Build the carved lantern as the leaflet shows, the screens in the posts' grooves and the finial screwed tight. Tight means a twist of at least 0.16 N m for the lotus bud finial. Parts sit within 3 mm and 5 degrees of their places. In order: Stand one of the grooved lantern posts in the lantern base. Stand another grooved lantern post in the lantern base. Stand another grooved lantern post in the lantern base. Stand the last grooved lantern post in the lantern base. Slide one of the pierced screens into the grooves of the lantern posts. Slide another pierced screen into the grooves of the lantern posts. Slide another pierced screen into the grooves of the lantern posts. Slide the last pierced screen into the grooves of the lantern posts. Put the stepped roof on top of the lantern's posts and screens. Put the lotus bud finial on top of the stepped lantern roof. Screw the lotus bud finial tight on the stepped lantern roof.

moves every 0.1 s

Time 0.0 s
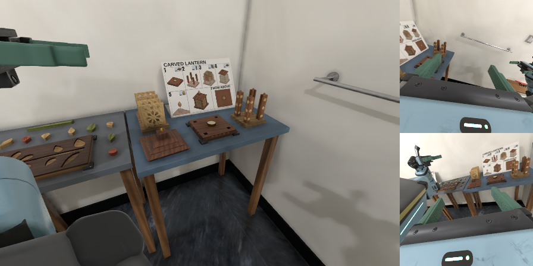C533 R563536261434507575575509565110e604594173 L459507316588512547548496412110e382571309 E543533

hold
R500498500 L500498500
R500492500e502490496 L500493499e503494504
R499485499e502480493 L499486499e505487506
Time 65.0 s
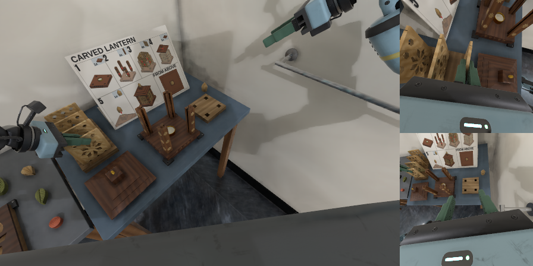C552 R545547367440570539554501584056e613555294 L407610328544574550574501433006e360561228 E493552

hold
hold
L500497501
L500493500
L500487500
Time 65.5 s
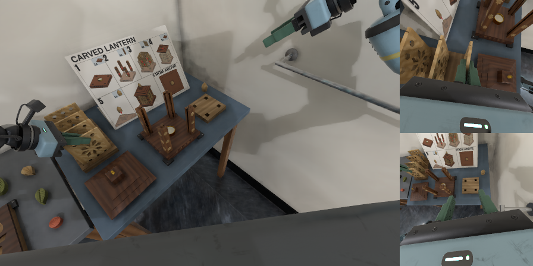C552 R545547367440570539554501584056e613555294 L407609328544574550574501433006e359561228 E493552

L500482500
L502477501500499500500
L504475503500497500500
L509474506500493500500
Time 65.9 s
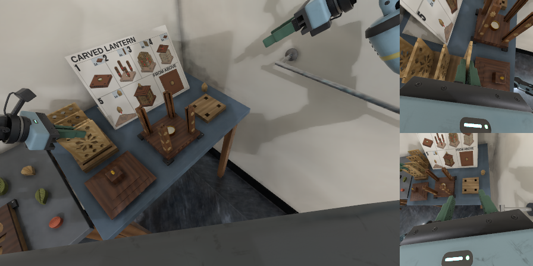C552 R545547367440570539554501584056e613555294 L408600329543574551575501434006e359559229 E493552

L515474509500489500500
L520474512500486500500
L522475514500483500500
L524474515500482500500e510501530
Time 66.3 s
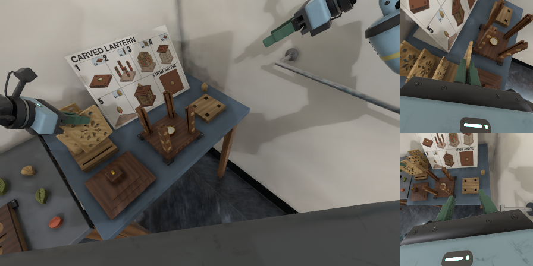C552 R545547367440570539554501584056e613555294 L416588334532574559587501451006e361559236 E493552

L524474515500481500500
L525473515500481500500
L525474515500481500500
L524474515500481500500
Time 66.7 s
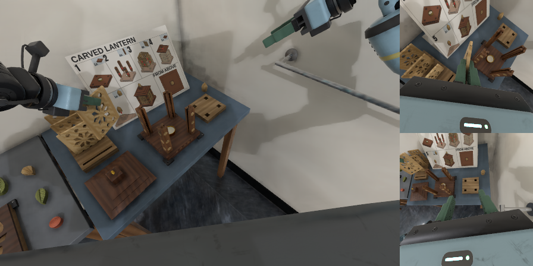C552 R545548367440570539554501584056e613556294 L427577340515574565597501476006e368560252 E493552

L524474514500481500500
L525474513501481500500
L525476513500482500500
L526481514500482500500
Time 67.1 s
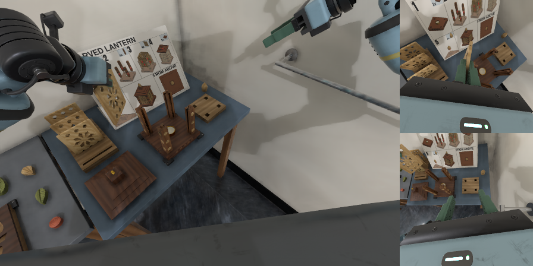C552 R545547367440570539554501584056e613556294 L437566346497574567600500504006e381557271 E493552

L527485515500482500500
L530491516500481501500e541479534
L532495516500481501500e541471530
L533498516501482500500e542470525
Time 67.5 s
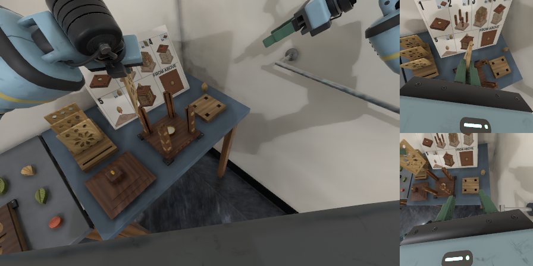C552 R545547367440570538555501584056e613555294 L450562353478574564595501532006e399548286 E493552

L533499516501482500500e544471521
L533500516500482500500e549471519
L533501516500482500500e552473515
L532500515500483500500e554475510
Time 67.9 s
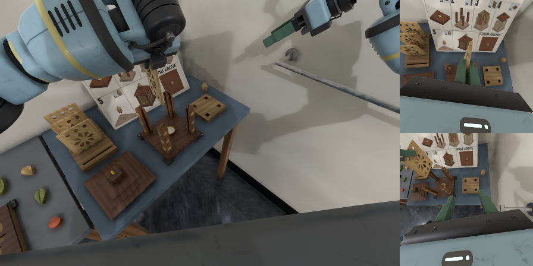C552 R545547366440570538555501584056e613555294 L464562361461574555583501556006e420536294 E493552

L530501514501484500500e554478506
L525505511501487499500e546490503
L519509508500490499500
L510510505500494500500
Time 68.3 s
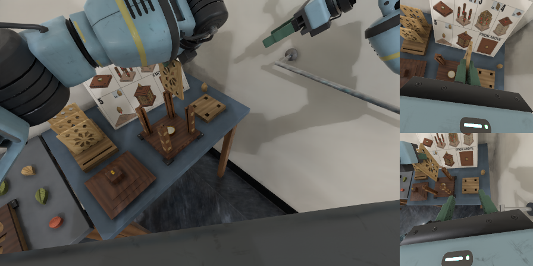C552 R545547367440570539554501584056e613556294 L474564366451574547569500572006e440531296 E493552

L504513502
L502510501
L501507500
hold
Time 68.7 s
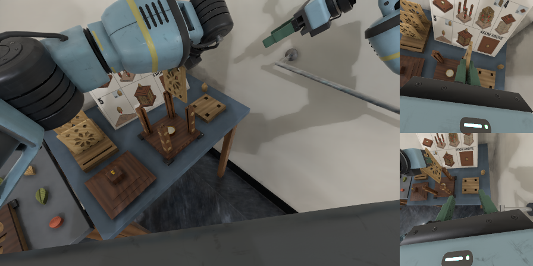C552 R545548367440570539554501584056e613556294 L476568367450573546568500574006e443534296 E493552

hold
hold
L500500500
L501501500500499499500
L502503500
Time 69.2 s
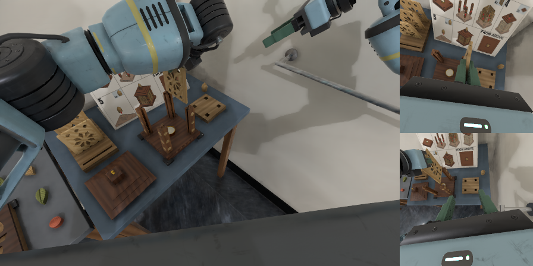C552 R545548367440570539554501584056e613556294 L476569367450574545567500574006e443534296 E493552

L502505500500500499500
L501505500
L500505500
L500505500
